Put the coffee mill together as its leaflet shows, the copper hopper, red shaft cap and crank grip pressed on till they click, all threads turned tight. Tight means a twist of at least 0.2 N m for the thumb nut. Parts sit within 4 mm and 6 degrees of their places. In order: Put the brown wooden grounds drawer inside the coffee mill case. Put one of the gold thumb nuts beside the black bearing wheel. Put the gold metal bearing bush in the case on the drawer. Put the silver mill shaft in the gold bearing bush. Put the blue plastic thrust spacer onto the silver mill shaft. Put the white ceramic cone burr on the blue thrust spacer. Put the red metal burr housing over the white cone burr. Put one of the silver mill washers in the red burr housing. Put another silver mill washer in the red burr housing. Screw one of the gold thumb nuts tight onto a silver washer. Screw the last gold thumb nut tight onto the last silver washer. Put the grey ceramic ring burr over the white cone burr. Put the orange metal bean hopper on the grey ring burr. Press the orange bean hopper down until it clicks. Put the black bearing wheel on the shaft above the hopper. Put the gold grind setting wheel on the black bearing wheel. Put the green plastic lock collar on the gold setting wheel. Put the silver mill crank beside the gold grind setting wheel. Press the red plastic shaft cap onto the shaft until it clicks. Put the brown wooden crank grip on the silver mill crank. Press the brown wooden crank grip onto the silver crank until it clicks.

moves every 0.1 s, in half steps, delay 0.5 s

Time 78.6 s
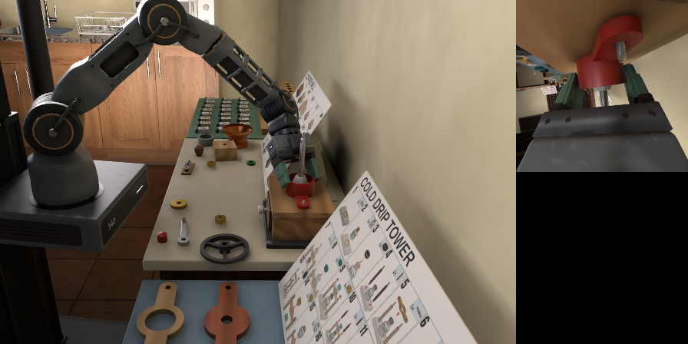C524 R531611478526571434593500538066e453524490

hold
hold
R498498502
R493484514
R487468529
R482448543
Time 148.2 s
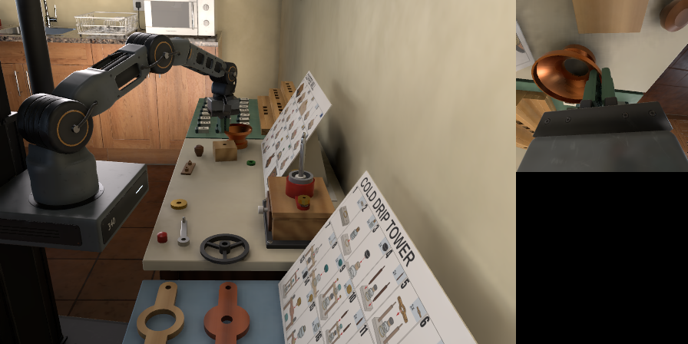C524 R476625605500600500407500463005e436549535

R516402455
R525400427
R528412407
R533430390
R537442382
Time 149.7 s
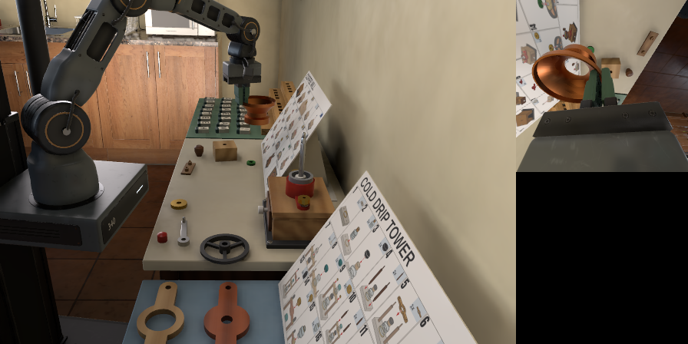C524 R494584552500600501407500463005e432512501

R541454378
R541454376
R541454376
R541456376
R541462376
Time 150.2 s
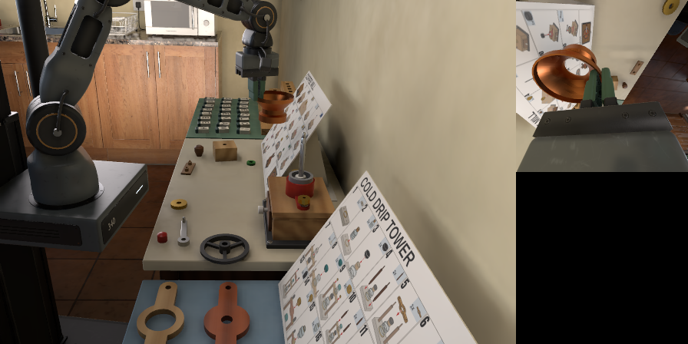C524 R504573520500600501407500463005e429506487

R537474384
R525514421498500500500
R512556461
R506580490
R502580498
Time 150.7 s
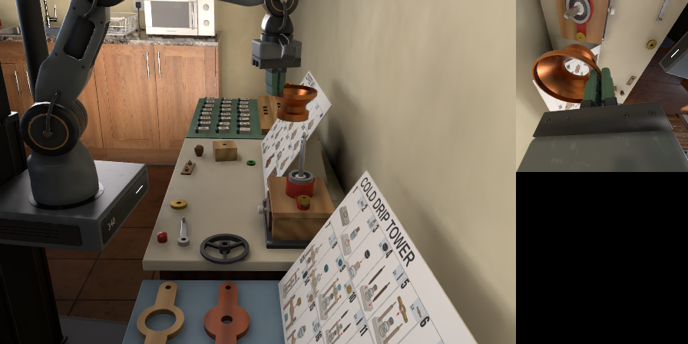C524 R515562489500600501407500463005e431506478

R500580500
R500578502
R500566502
R498548500
R498526500
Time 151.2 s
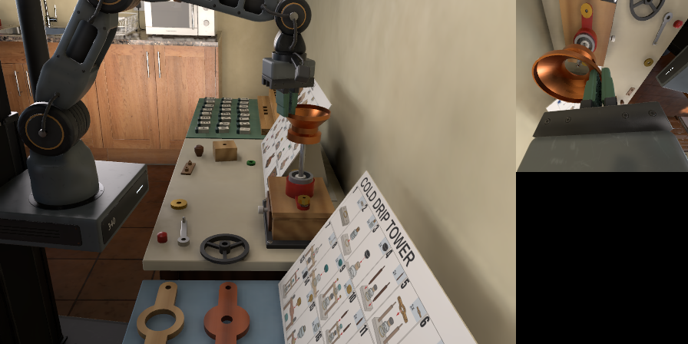C524 R520571475499600500407499463005e436508473

hold
hold
hold
hold
R500512500502500496500
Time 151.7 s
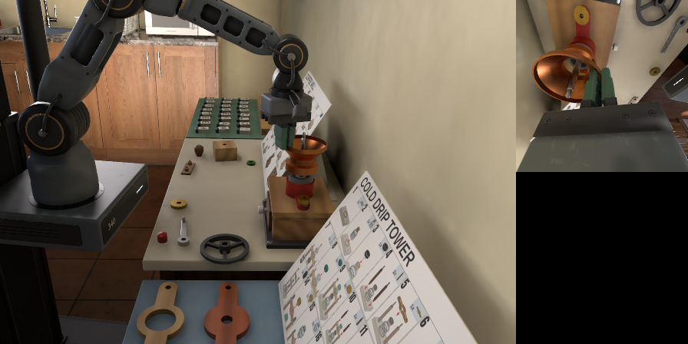C524 R519588475499600500407499463005e439510473

R500526500502500494500
R498532500
R500528500
R500516500
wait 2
R500500500500498500515
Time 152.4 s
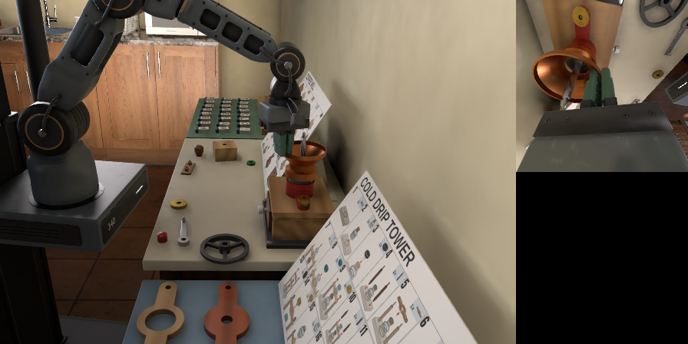C524 R519592475502600501407502463005e440510473

hold
hold
hold
hold
hold
R500496500
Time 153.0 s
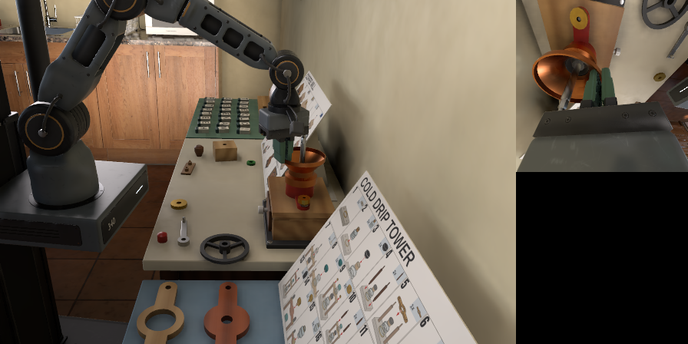C524 R519595475502600501407502462005e441511473

R500478500
R500456500500502500530
R502430500
R506420504500500500540
R531442513500500500540
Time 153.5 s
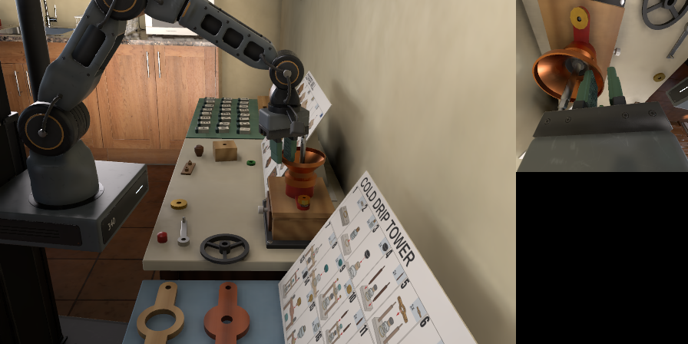C524 R519595475502600501408502462020e441511473

R553478522498500502540
R557514521498500504540
R543534516500500502538
R522550507
R508560504500500500500
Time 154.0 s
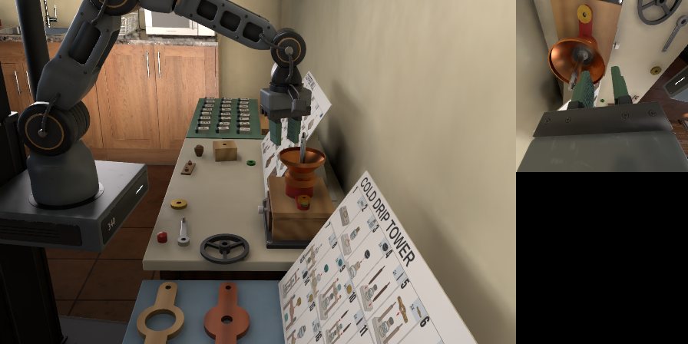C524 R520583475502600501407502463035e437509473

R500552500
R500536500
R500524500
R500522500
R500520500
